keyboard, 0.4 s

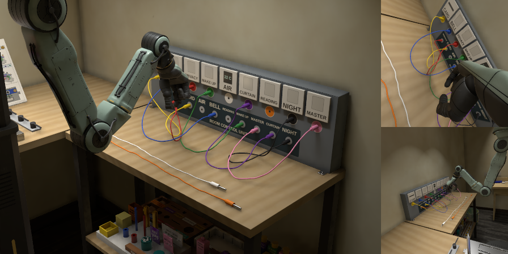R -56 647 1670, 14 97 -20, 34 15 93, 12, tips 22 35 129, 23 79 130, 8 53 89, -13 48 80. Camera 1620, 0 39 92, 100 0 0

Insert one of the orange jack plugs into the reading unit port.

> a104 f5 w38 i8 e13 j7
